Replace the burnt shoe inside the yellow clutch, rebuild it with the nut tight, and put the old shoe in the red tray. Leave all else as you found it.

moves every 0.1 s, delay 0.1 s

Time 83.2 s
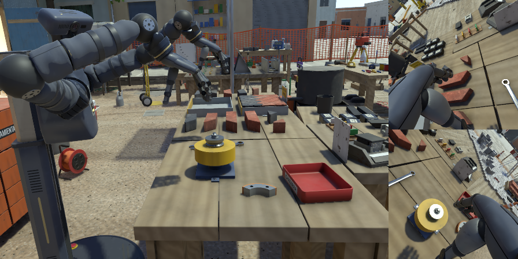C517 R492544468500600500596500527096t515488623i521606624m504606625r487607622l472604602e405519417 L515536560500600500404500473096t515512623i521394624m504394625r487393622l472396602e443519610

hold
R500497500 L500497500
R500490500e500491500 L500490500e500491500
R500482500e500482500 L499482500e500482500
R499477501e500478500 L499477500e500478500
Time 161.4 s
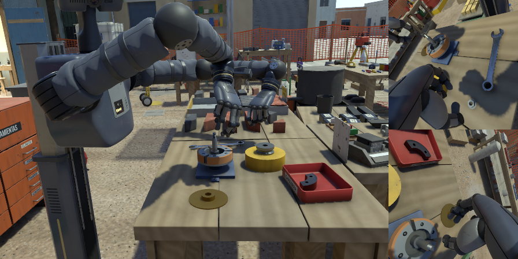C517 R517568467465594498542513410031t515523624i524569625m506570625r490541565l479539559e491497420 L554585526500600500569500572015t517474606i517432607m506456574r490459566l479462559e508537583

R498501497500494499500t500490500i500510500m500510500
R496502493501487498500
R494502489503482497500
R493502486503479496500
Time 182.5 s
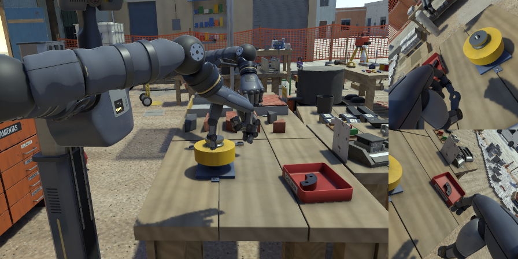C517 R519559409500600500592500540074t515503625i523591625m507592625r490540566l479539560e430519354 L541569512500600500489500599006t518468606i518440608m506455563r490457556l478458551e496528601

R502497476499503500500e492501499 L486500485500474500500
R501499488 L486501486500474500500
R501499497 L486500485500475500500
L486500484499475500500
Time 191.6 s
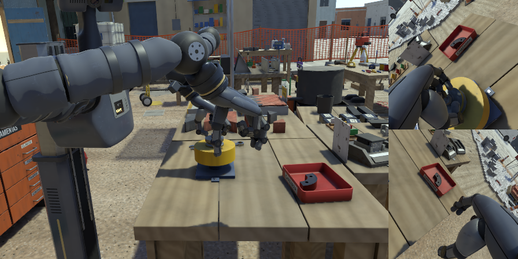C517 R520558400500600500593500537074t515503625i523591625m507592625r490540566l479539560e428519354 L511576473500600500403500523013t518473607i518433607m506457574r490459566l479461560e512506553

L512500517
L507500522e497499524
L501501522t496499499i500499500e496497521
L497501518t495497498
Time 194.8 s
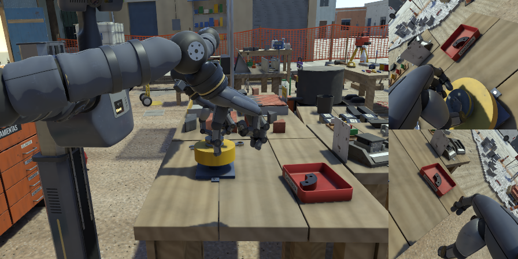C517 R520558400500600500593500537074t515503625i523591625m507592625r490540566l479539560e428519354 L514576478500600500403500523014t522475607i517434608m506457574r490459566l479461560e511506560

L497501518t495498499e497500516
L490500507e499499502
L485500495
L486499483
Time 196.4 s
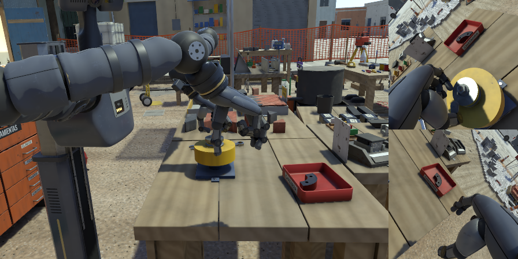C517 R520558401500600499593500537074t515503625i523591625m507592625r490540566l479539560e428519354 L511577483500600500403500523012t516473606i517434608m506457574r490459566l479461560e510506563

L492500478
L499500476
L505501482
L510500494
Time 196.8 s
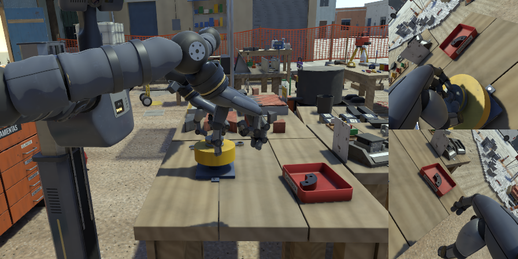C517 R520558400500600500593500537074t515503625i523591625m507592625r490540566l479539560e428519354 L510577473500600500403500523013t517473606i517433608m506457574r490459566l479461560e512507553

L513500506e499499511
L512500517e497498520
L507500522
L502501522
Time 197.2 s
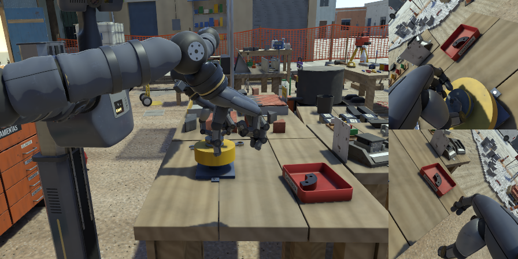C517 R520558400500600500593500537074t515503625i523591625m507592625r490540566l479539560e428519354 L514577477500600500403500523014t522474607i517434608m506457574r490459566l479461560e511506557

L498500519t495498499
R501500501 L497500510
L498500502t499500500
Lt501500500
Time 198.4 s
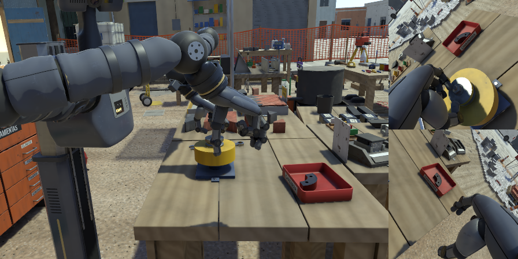C517 R520557401500600499593500537074t515503625i523591625m507592625r490540566l479539560e428519354 L510577479501600500402501522014t517473606i517430609m506457574r490459566l479461560e511506558

L502501478e502499481
L508501487
L513500500
L513500513
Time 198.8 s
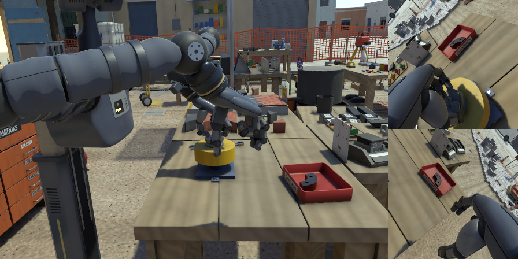C517 R520558400500600500593500537074t515503625i523591625m507592625r490540566l479539560e428519354 L513577473500600500403500523012t517473606i517434608m506457574r490459566l479461560e512506554

L510500521
L504500523
L500501522
L494502513t496499499
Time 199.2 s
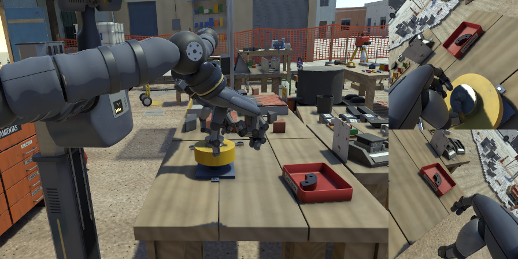C517 R520558400500600500593500537074t515503625i523591625m507592625r490540566l479539560e428519354 L514577482500600500403500523013t518473607i517434608m506457574r490459566l479461560e511507563

L487501501t499500500e500496496
L485499489e501494483
L489499480e502496475
L497500478
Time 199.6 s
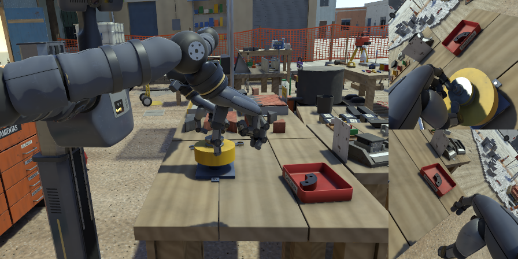C517 R520558401500600500593500537074t515503625i523591625m507592625r490540566l479539560e428519354 L510577480500600500402500522014t517473606i517432608m506457574r490459566l479461560e511506561

L502501479
L508501488
L513500500
L513500512
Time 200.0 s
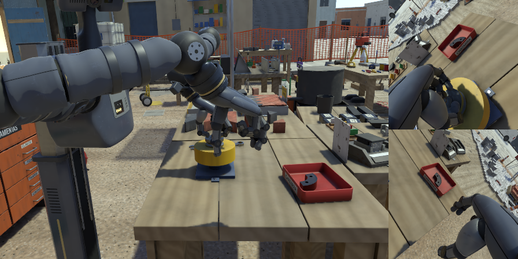C517 R520558400500600500593500537074t515503625i523591625m507592625r490540566l479539560e428519354 L512577473500600500403499523013t517473606i517434608m506457574r490459566l479461560e512506553

L510500520
L504500523
L500501523
L494501514t496498499e497497510
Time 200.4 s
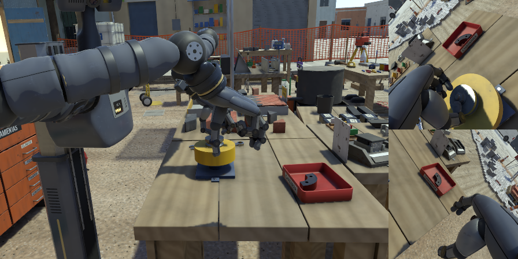C517 R520558400500600500593500537074t515503625i523591625m507592625r490540566l479539560e428519354 L514577482500600500403500523013t518473607i517434608m506457574r490459566l479461560e511507563

L487501501t499499499e500495496
L485500488e502496483
L488499480t501500500
L497499479
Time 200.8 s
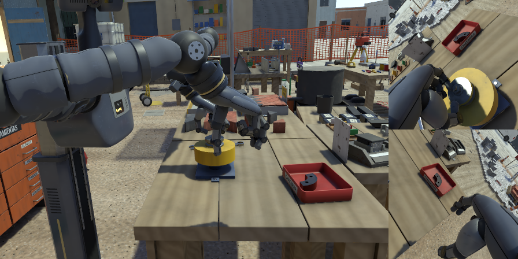C517 R520558401500600499593500537074t515503625i523591625m507592625r490540566l479539560e428519354 L510577479500600500402500522014t517472606i517430609m506457574r490459566l479461560e511506558

L503501479
L508501488
L512500500
L513500512
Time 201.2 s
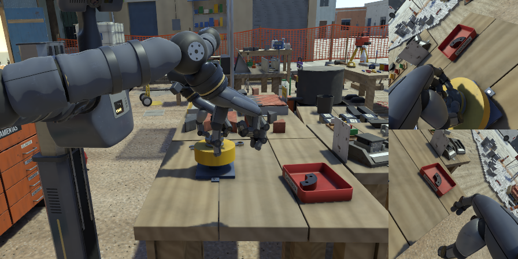C517 R520558400500600500593500537074t515503625i523591625m507592625r490540566l479539560e428519354 L513577474500600500403500523012t517473606i517434608m506457574r490459566l479461560e512507554

L510500520
L504500523
L500501523e496497521
L494501514t496498499
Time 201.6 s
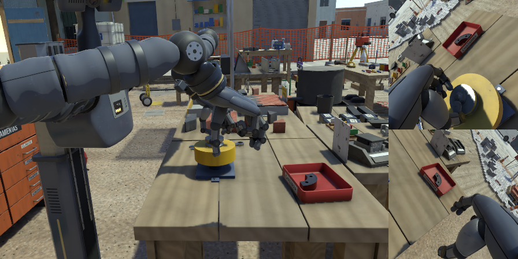C517 R520557400500600500593500537074t515503625i523591625m507592625r490540566l479539560e428519354 L514577482500600500403500523013t518473607i517434608m506457574r490459566l479461560e511507563

L487500501t499500500
L485500488
L489500479
L497500478
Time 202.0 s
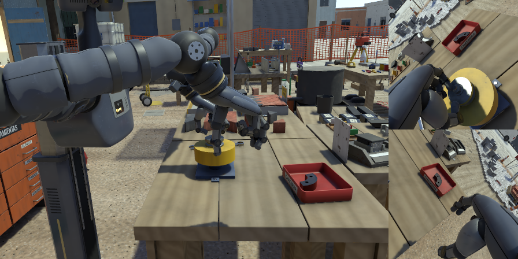C517 R520558401500600499593500537074t515503625i523591625m507592625r490540566l479539560e428519354 L510577480500600500402500522014t517473606i517431608m506457574r490459566l479461560e511506561

L502501480
L508501489
L513500500
L513500512e498498516
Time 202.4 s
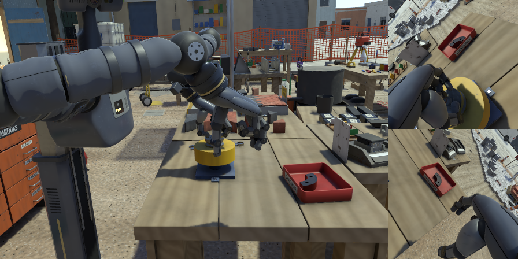C517 R520558400500600500593500537074t515503625i523591625m507592625r490540566l479539560e428519354 L513577474500600500403499523013t517473607i517434608m506457574r490459566l479461560e512507554

L509500520
L504500523
L500501522
L498501515t497498499
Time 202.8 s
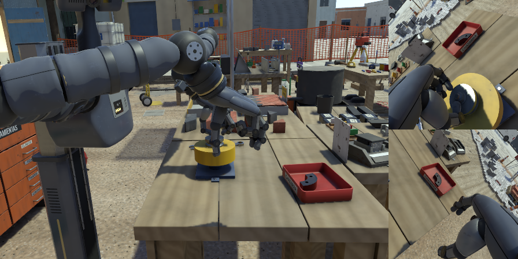C517 R519558400500600500593500537074t515503625i523591625m507592625r490540566l479539560e428519354 L514577481500600500403500523014t518474607i517434608m506457574r490459566l479461560e511507561

L498500506t499499499
hold
hold
hold
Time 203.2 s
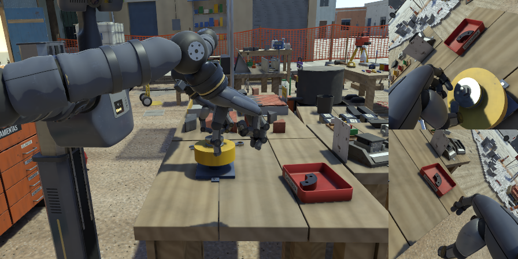C517 R520558400500600500593500537074t515503625i523591625m507592625r490540566l479539560e428519354 L514577483500600500403500523012t517472606i517434608m506457574r490459566l479461560e510507565

hold
hold
L501500500
L501501500
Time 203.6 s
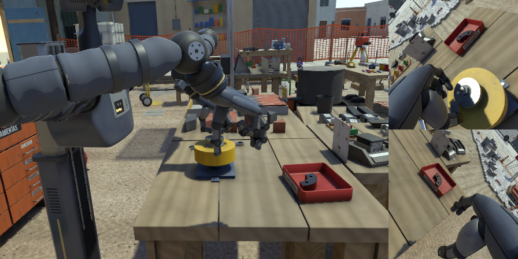C517 R520558401500600499593500537074t515503625i523591625m507592625r490540566l479539560e428519354 L514577484500600500403500523012t517472606i517434608m506457574r490459566l479461560e510507565

hold
hold
hold
L495499490500498500500t501496500i501505500
L492498480500497499500
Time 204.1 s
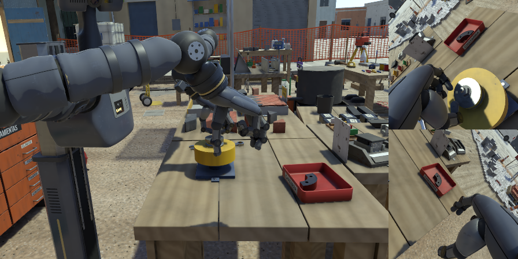C517 R520558401500600500593500537074t515503625i523591625m507592625r490540566l479539560e428519354 L514578484500600500403500523012t517472606i517434608m506457574r490459566l479461560e510507565

L494499484500498499500i500505500
L499500494500499500500t500498500i500505500
L501500500499498500500t500498500i499500500
L500500502499497500500t500498501i500499500
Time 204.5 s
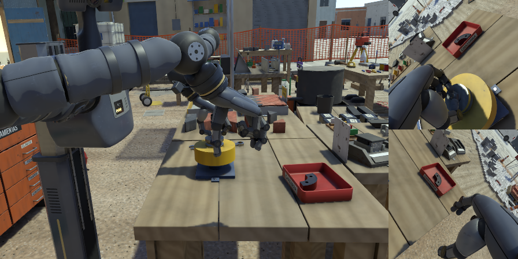C517 R520558400500600500593500537074t515503625i523591625m507592625r490540566l479539560e428519354 L512577478500600500402500519005t518468606i518440608m507457574r490459566l479461560e512507557

L500500501500499500500t500498499i501504498r500500499l500500499
Lm500500498r500500497l500499498
L500500500500502500500t500498498i501506498m500500497
L500500500500503500500t501497498m500500497r500500497l501499498
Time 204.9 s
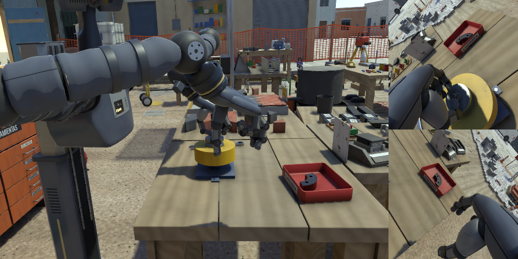C517 R520558400500600500593500537074t515503625i523591625m507592625r490540566l479539560e428519354 L512577478500600500402500518005t517468606i518440608m507457573r490459565l478461558e512507557

L500500500500509500500t501496498i501506498m500500497r500500497l501500498e498498508
L500500500500518500500t500495497i501507497m500500497l500500498
L500500500500528500500t500494497i501508497m500500497r500499498l500500498
L500501500500535500500
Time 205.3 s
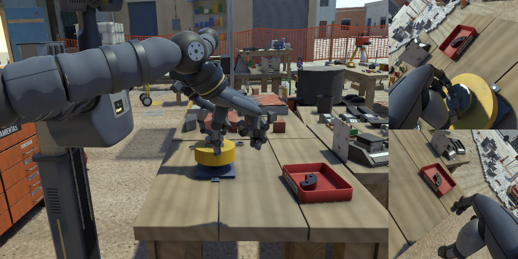C517 R520558401500600500593500537074t515503625i523591625m507592625r490540566l479539560e428519354 L512577478500600500405500532004t518468606i518440608m507457569r490459562l479460556e511507561

L500501499500541500500t500493496i502509496m500499498r500499498l500499498e493507535
L499501499500544500500
L499501499500541500500t500491495i502510495m500499498r500499498l500499498e492498521
L499501500500537500500
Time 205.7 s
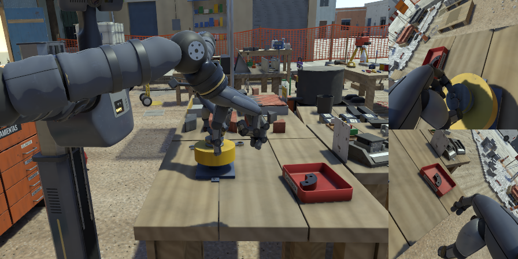C517 R520558401500600499593500537074t515503625i523591625m507592625r490540566l479539560e428519354 L513577478500600500446500584005t519468606i518440608m507456566r490458559l478459554e507509577

L499501499500534500500t500490495i502511494m500500498r500499498
L498501499500533500500e504521504
L498501499500533500500t498489494i502512494m500500498r499500498l500500499e508536502
L498501500500531500500
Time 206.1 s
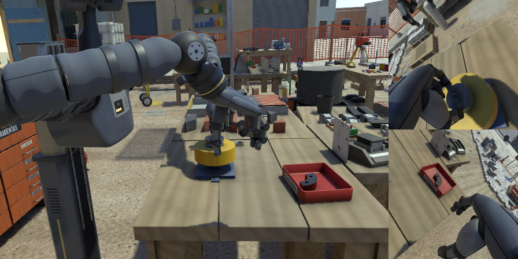C517 R520558401500600500593500537074t515503625i523591625m507592625r490540566l479539560e428519354 L513577477500600500488500599006t520468607i518440609m507455564r490457557l478459553e507513580

L499501500500528500500
L499501500500518500500
hold
hold
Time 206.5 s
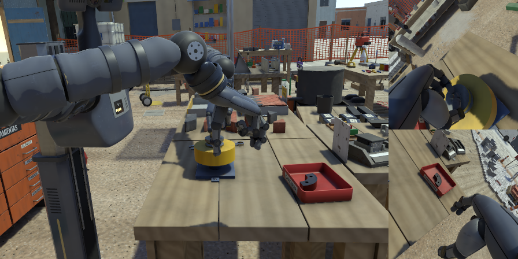C517 R520558400500600500593500537074t515503625i523591625m507592625r490540566l479539560e428519354 L512577477501600499526501597006t521469607i518440609m507455563r489458556l478459552e510523578

hold
hold
Lt496488494i503513493r500499499l500499499
hold
hold
